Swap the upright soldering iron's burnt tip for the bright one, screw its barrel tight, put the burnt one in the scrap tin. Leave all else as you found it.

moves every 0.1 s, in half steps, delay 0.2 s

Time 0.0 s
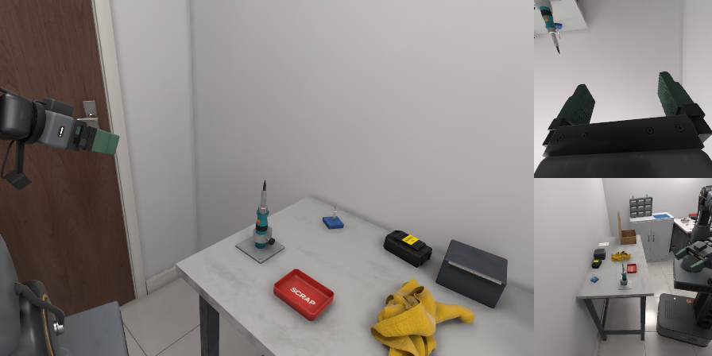C524 R419548390544544578413500549094e442495287

hold
B502500504
B505500516
B511500532
B516501549
R500500500 B521501561
B524502569
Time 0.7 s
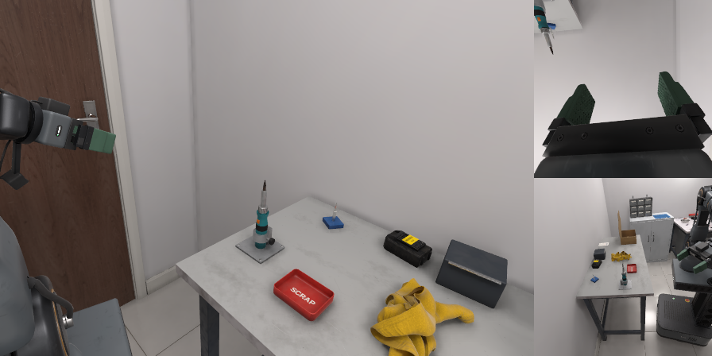C524 R413548392536544582408500539094e445495290

R497500500 B526502573
B526502574
B525502569
B522501563
B519501553
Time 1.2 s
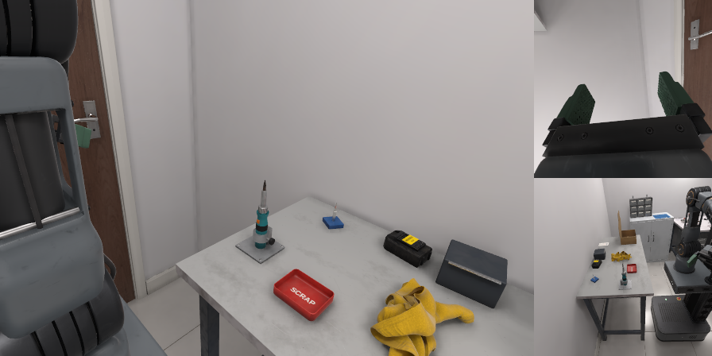C524 R397548394513544589401500515094e454495304

R500500500 B514501541
B509501527
hold
R503500500
hold
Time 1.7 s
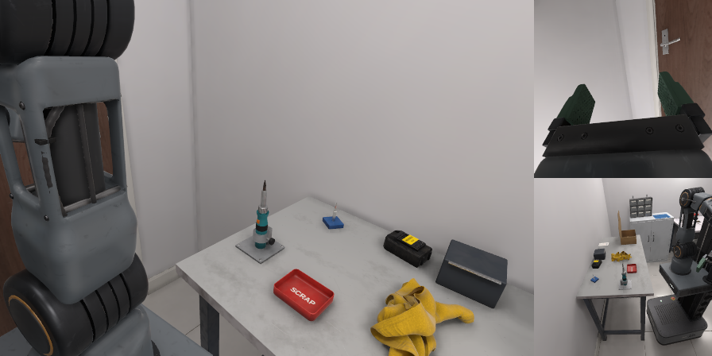C524 R390548394504544590400500504094e457495312

hold
hold
R503500500500502500466 B500500500
R515504509497508502500
R532510518492516506500
R563518534486530514500
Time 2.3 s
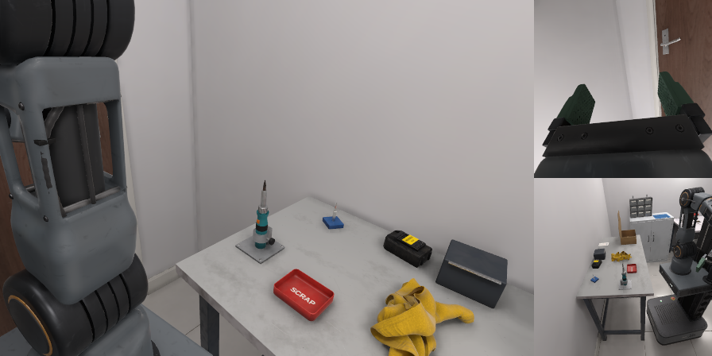C524 R391548394505544590400500505094e457495311

R590524546479542519500
R612530554476554524500
R620532555475562530500
R629532553476566531500
R631530546479568532500
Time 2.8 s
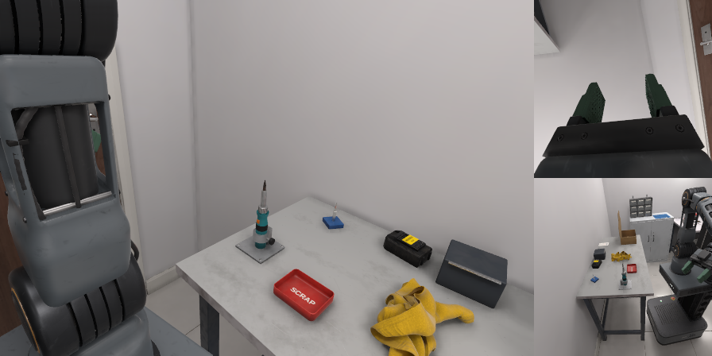C524 R412554405525560576409488540060e453495310

R634528537481568533500
R635526531483570534500
R637522521485570532500
R638520513488572533500
R639516504491572533500
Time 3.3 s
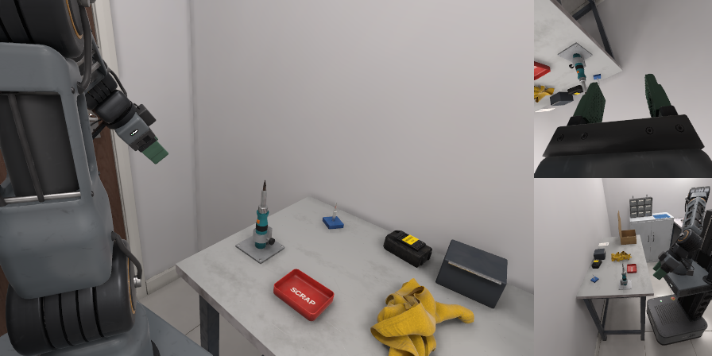C524 R446561415539582542454478586060e447494318

R637514498491572533500
R635510493492572532500
R632508487493572533500
R626512484496574534500
R614520489498576532500
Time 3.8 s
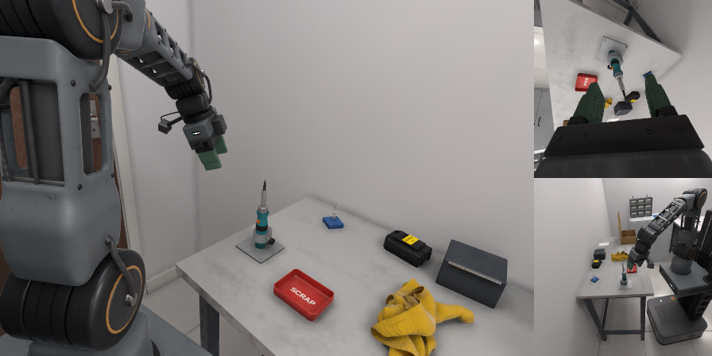C524 R480565415529595512521482596060e451496331

R589532496498572530500
R564540503498562527500
R535536505501544520500
R515526506502528512500
R504512505501514504500
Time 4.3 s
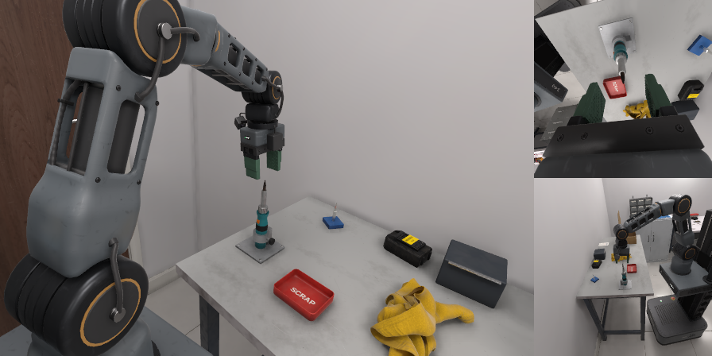C524 R504572414504600500576498565060e463501344

hold
hold
hold
R496508498500498500470
R493518495503498500500
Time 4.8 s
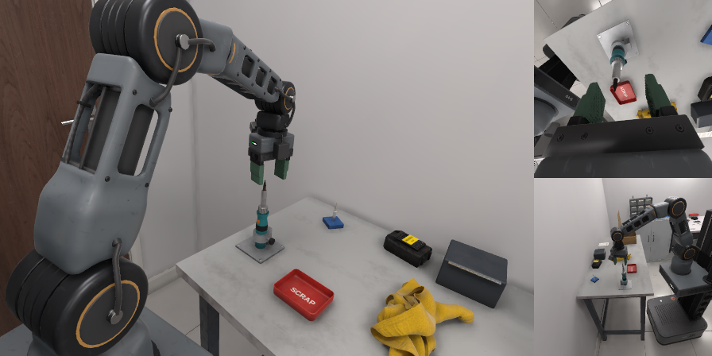C524 R505574415500600500581500558060e464501345

R491532492
R491542489
R494548492
R496546495
R498534497
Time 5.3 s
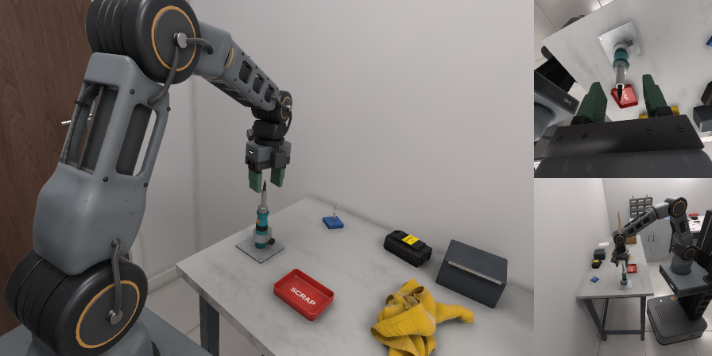C524 R503582413500600501581499559045e464501345

R499522498
hold
hold
R500500500
R500500500500500500470
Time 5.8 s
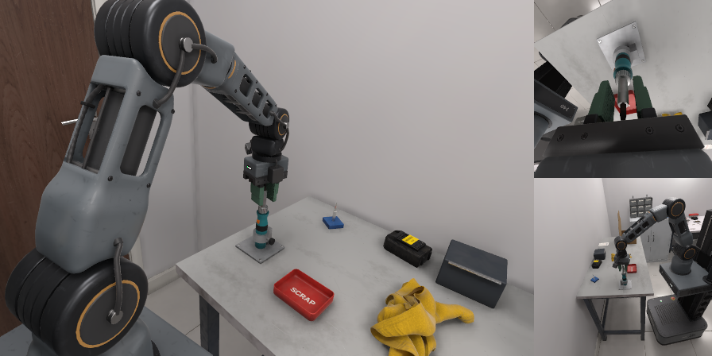C524 R503588413500600501581499559030e465502347

hold
hold
hold
hold
hold
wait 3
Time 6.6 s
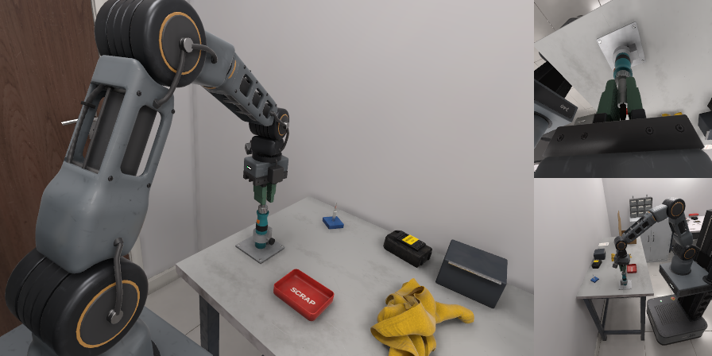C524 R503588413500600501581499559013e465502347

hold
R500500500500468500500
R500498500500436500500
R500498500500410500500
R500498500500396500500
R500498500499388498500
R500498500500386500500
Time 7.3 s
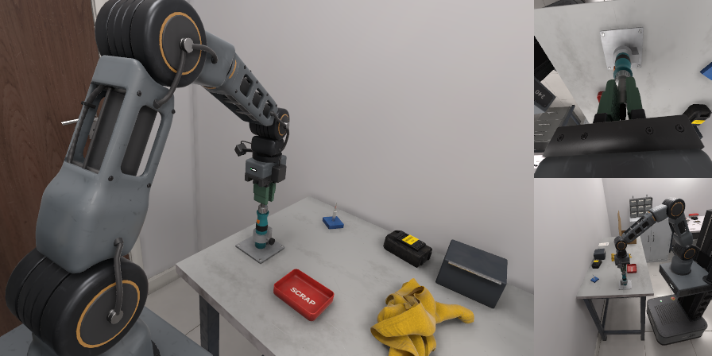C524 R503588413500600501545499590013e465502347

R500498500500386500500
R500498500502390499500
R500498500502402499500
R500498500500420500500
R500498500500452500500
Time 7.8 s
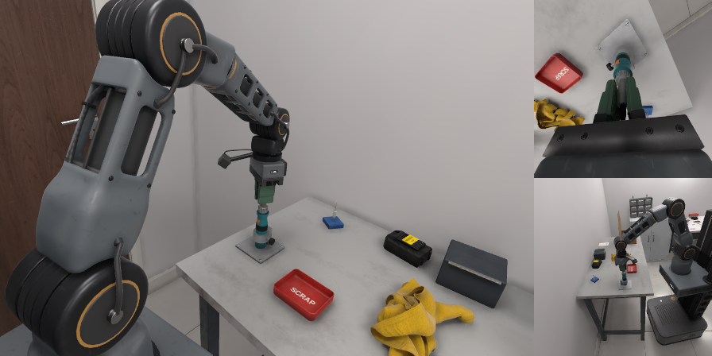C524 R503588413500600501442499582013e465502347

hold
hold
R500498500500500500500
R500498500500500500510
R500498500500500500508
hold
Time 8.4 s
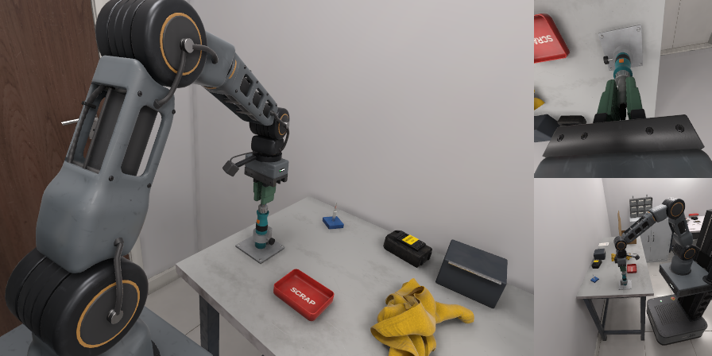C524 R503588413500600500426499567013e465502347

hold
R500500500500506500500
R500500500500532500500
R499502498500566500500
R499502498500596500500
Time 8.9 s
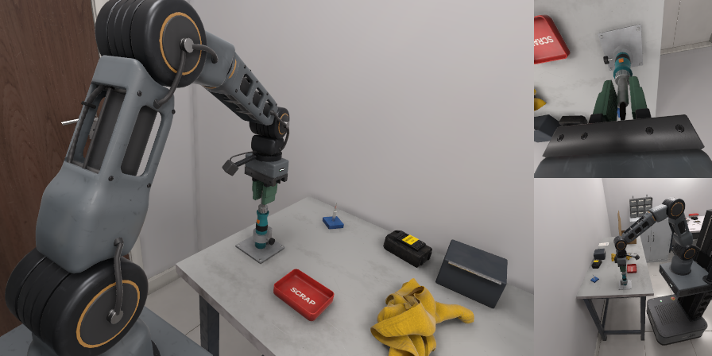C524 R503588413500600501432499574021e465502347

R500500500500612500500
R500500500500620500500
R500500500500622500500
R500500500500622500500
R500500500500622500500
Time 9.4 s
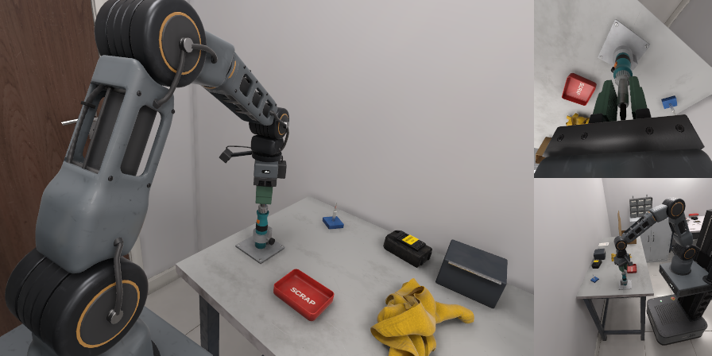C524 R503588413500600501523499597021e465502347

R500500500500622500500
R500500500500622500500
R500500500500622500500
R500500500500622500500
R500500500501622502500
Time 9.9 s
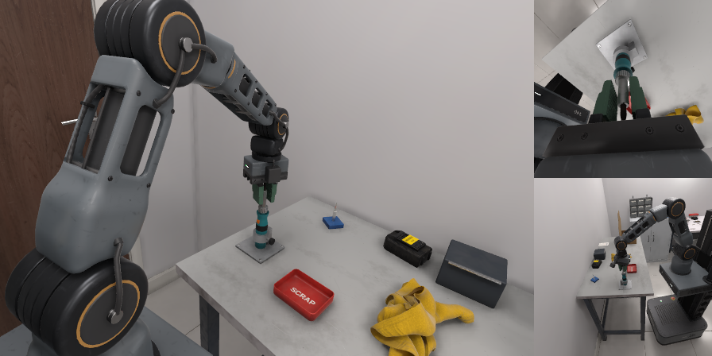C524 R503588413500600501597499524021e464502347

R500500500501622502500
R502500499498624501500
R500500500498622501500
R500500500500622500500
R500500500500622500500
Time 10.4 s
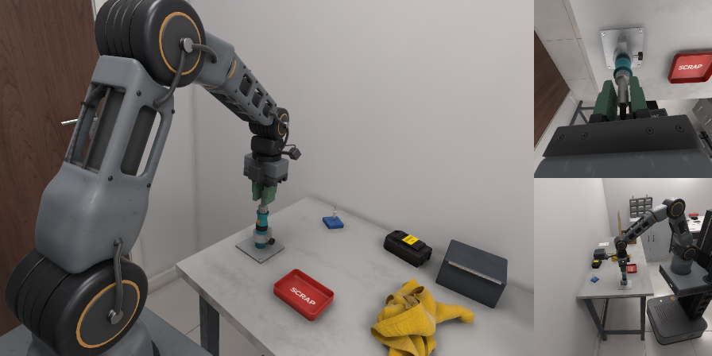C524 R503588413500600500565500424021e465502347

R500500500500622500500
R500500500500622500500
R500498500500622500500
R500498500500622500500
R500500500500622500500
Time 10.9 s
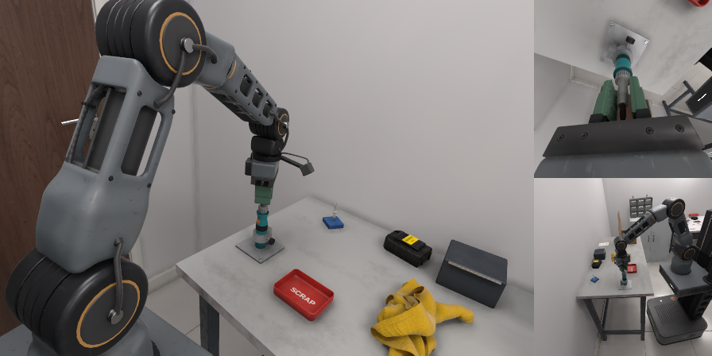C524 R503588413500600500463500407021e465502347

R500500500500622500500
R500500500500622500500
R500500500500620500500
R500500500500608500500
R500500500500588500479
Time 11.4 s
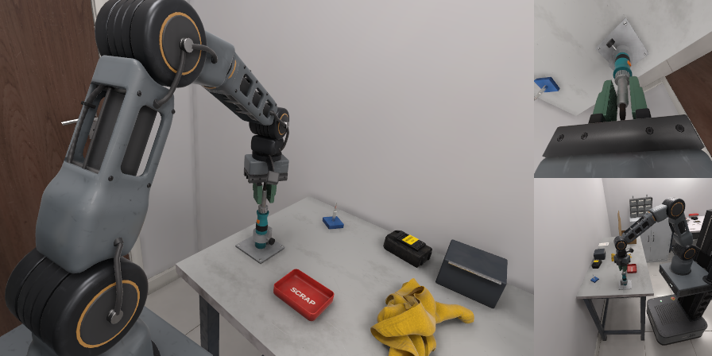C524 R503588413500600501401500490021e465502347

R500500500500552500500
hold
hold
hold
R500500500
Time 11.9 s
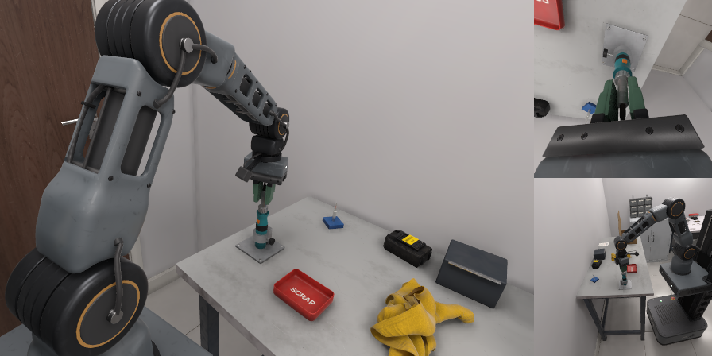C524 R503588413500600501405499531014e465502347

R500500500500494500500
R500500500500466500500
R500500500500434500500
R500500500500406500500
R500500500500388500500
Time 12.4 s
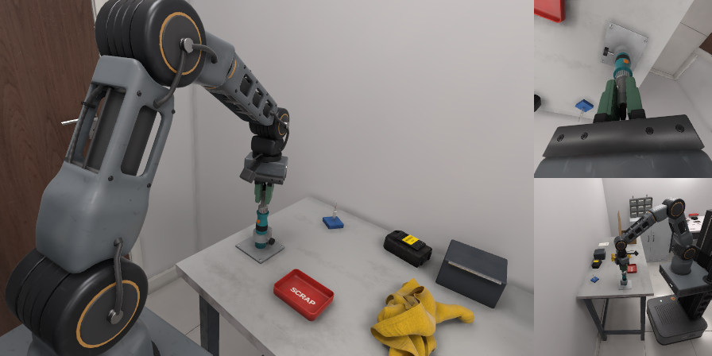C524 R503588413500600501400500508013e465502347

R500498500500380500500
R500498500502378499500
R500498500502378499500
R500498500500378500500
R500498500500378500500
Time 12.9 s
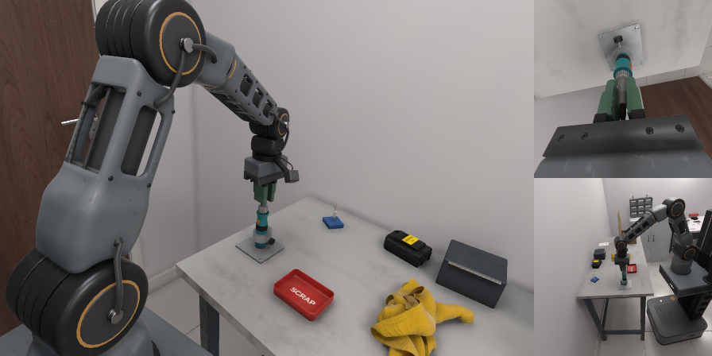C524 R503588413500600501443501418013e465502347

R500498500500378500500
R500498500500376500500
R500498500500378500500
R500498500500378500500
R500498500500378500500
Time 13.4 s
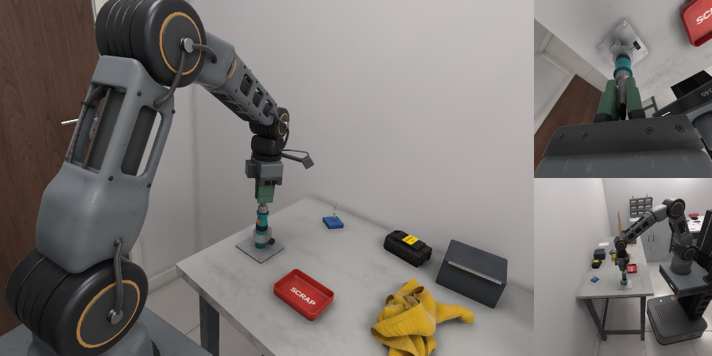C524 R503588413500600501548501412013e465502347

R500498500500376500500
R500498500500376500500
R500498500500378500500
R500498500500378500500
R500498500500378500500
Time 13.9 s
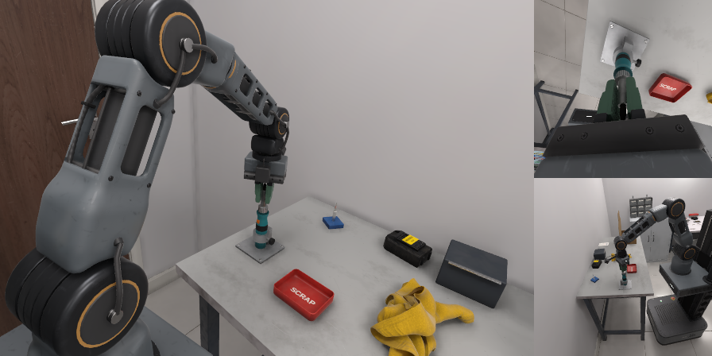C524 R503588413500600501600500503013e465502347

R500498500500378500500
R500496500500378500500
R500496500500378500500
R500496500500378500500
R500496500500378500500
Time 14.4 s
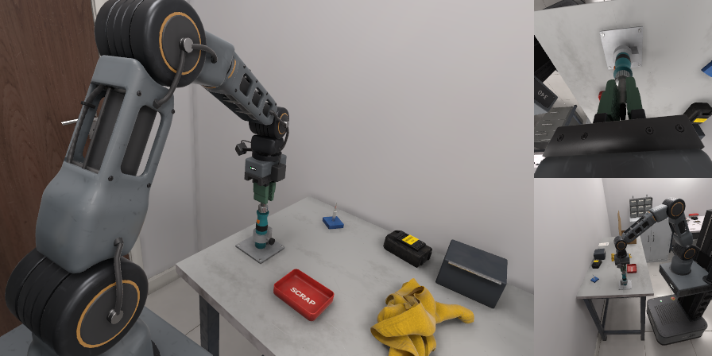C524 R503588413500600501534499594013e464502347

R500496500500378500500
R500496500500380500500
R500496500500392500500
R500496500500412500500
R500496500500448500500
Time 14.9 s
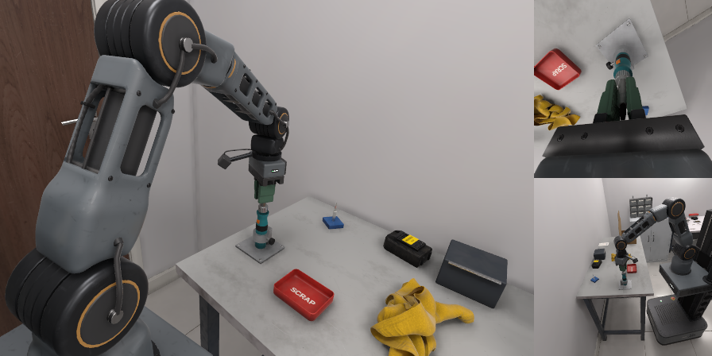C524 R503588413500600501437500578013e464502347

hold
hold
hold
R500496500500500500510
R500496500500500500508
hold
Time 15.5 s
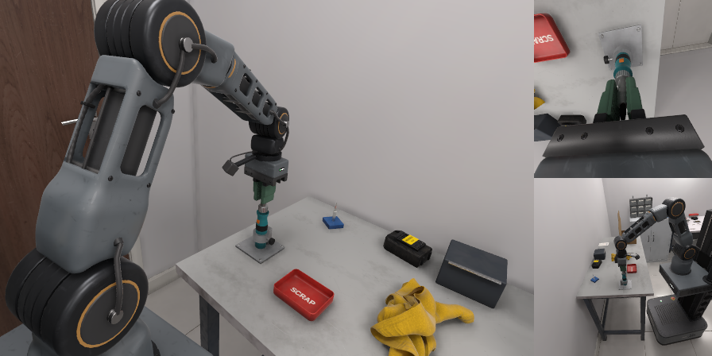C524 R503588413500600501426500567013e464502347

hold
R500502500500518500500
R500504500500550500500
R500504500500582500500
R500502500500606500500
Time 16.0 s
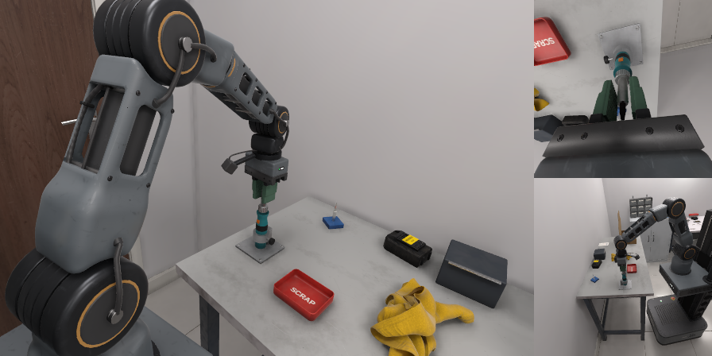C524 R503587413500600501437499578021e464502347

R500500500500618500500
R500500500500622500500
R500500500500622500500
R500500500500622500500
R500500500501622502500
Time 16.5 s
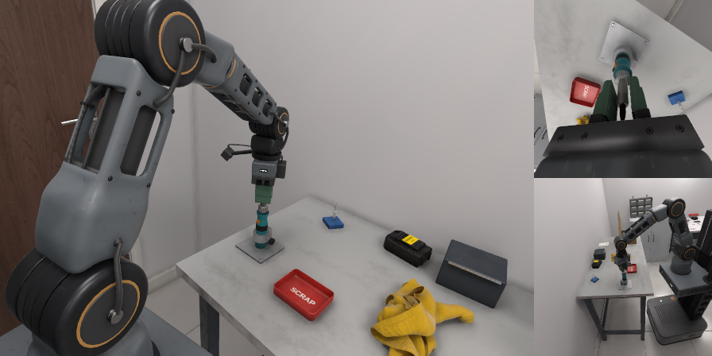C524 R503588413500600501544499590021e464502347

R500500500501622502500
R502500499500622500500
R500500500500622500500
R500500500500620500500
R499498498498622501500
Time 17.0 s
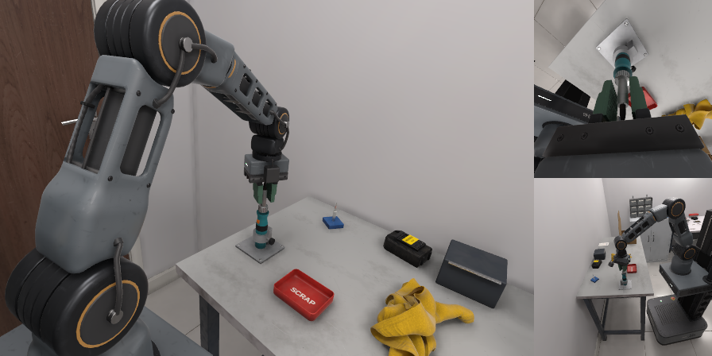C524 R503588413500600501599500513021e464502347

R500498500498624501500
R500500500500622500500
R500500500500620500500
R500500500500622500500
R500500500500622500500
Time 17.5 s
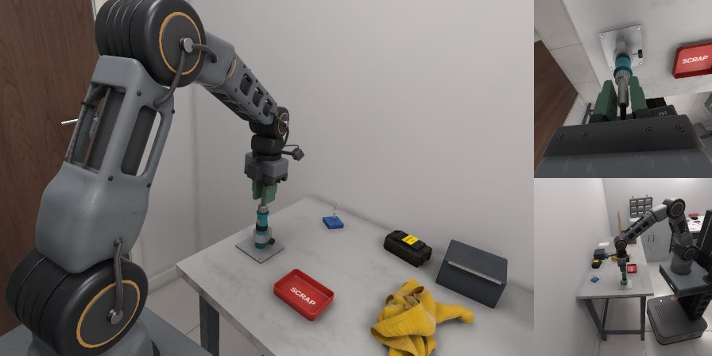C524 R503588413500600500557500418021e464502347

R500500500500622500500
R500500500500622500500
R500500500500622500500
R500500500500622500500
R500500500502622499500
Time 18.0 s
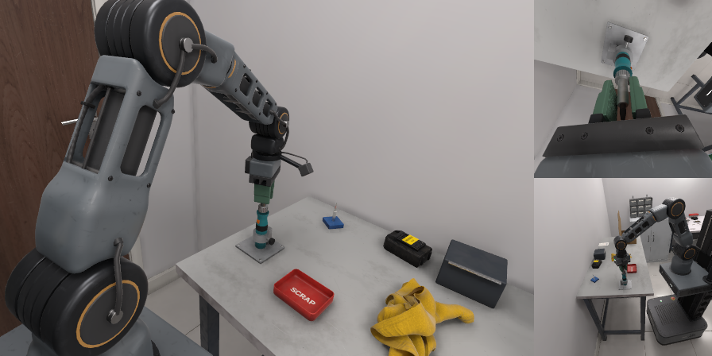C524 R503588413500600500453500412021e465502347

R500500500500622500500
R500500500500622500500
R500500500500614500500
R500500500500600500500
R500500500500570500479
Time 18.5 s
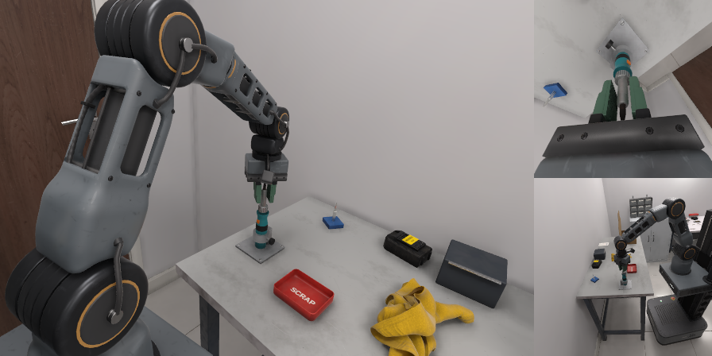C524 R503588413500600501400500500021e464502347

R500500500500534500500
hold
hold
hold
R500500500
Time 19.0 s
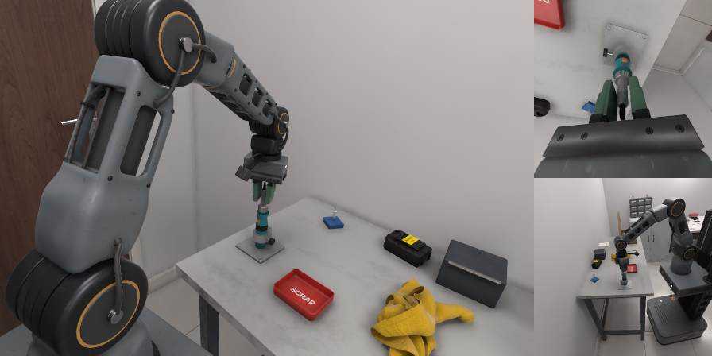C524 R503588413500600501405500531014e464502347

hold
hold
R500500500500482500500
R500500500500450500500
R500498500500418500500
R500498500500396500500
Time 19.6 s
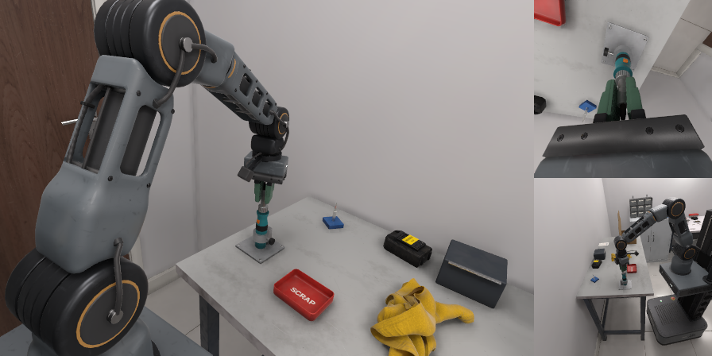C524 R503588413500600501401500516013e464502347

R500498500500384500500
R500498500500378500500
R500498500500376500500
R500498500500378500500
R500498500500378500500
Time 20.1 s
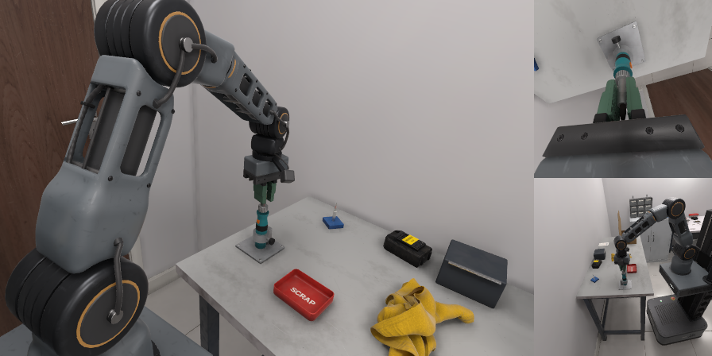C524 R503588413500600501435500424013e464502347

R500498500500378500500
R500498500500378500500
R500498500500378500500
R500498500500378500500
R500498500500378500500
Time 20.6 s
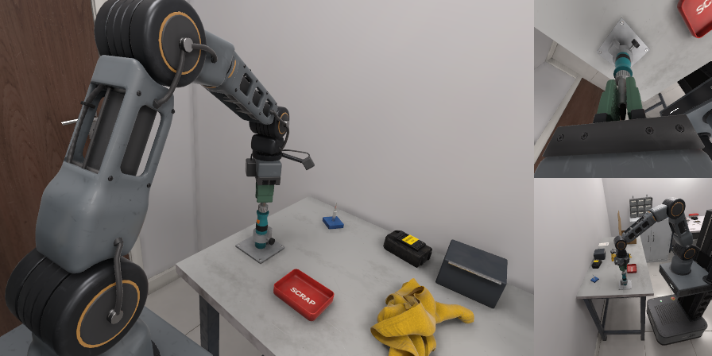C524 R503587413500600501537501407013e464502347

R500498500500378500500
R500498500500378500500
R500498500500378500500
R500498500500376500500
R500496500500378500500
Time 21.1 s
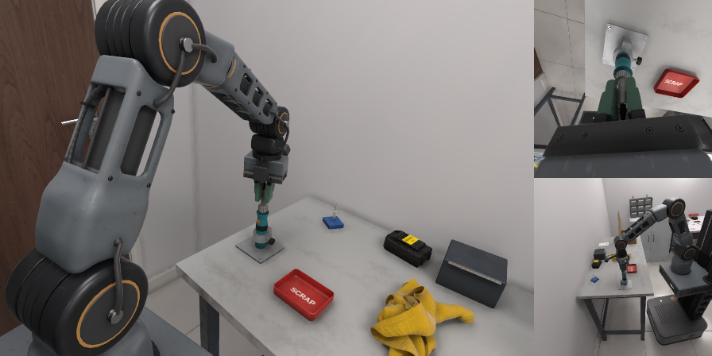C524 R503587413500600500600500491013e464502347

R500496500500378500500
R500496500500378500500
R500496500500376500500
R500496500500376500500
R500496500500378500500
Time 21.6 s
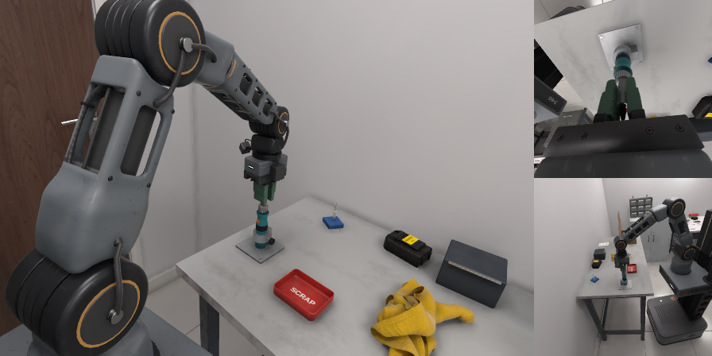C524 R503587413500600500553500585013e464502347

R500496500500378500500
R500496500500378500500
R500496500500386500500
R500496500500402500500
R500496500500430500500
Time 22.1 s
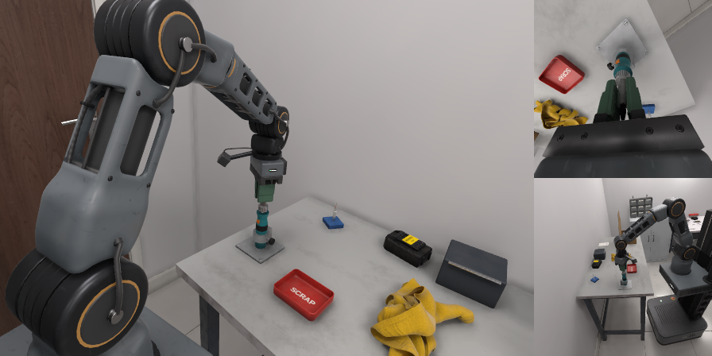C524 R503587413500600501443500582013e464502347

R500496500500466500500
hold
hold
R500496500500500500510
R500496500500500500508
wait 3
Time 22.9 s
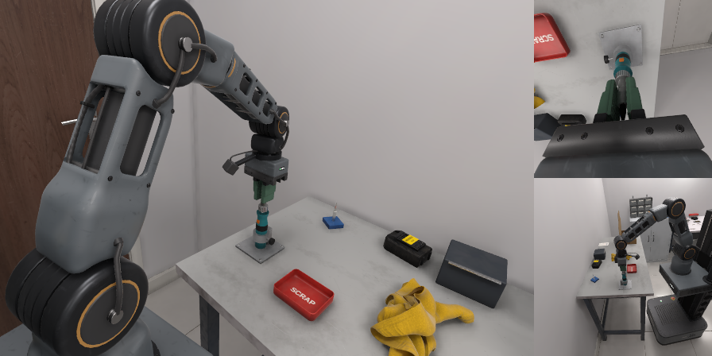C524 R503587413500600501426500567013e464502347

hold
R500502500500506500500
R500502500500534500500
R499504498500566500500
R500502500500594500500
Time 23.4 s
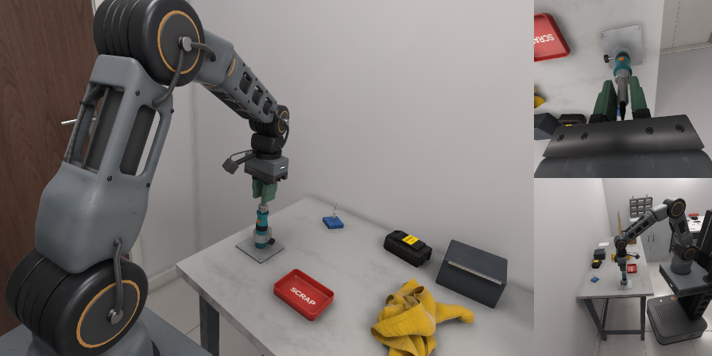C524 R503587413500600501429500570021e464502346

R500500500500612500500
R500500500500620500500
R500500500501622502500
R500500500501622502500
R500500500500622500500
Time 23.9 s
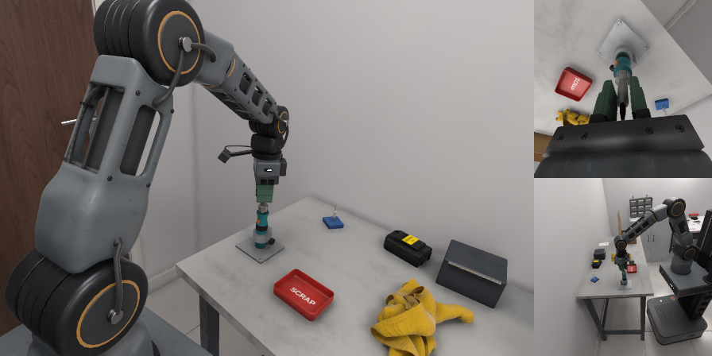C524 R503587413500600501512499599021e464502347

R500500500498622501500
R500500500500622500500
R502500499500622500500
R500500500500622500500
R500500500500622500500
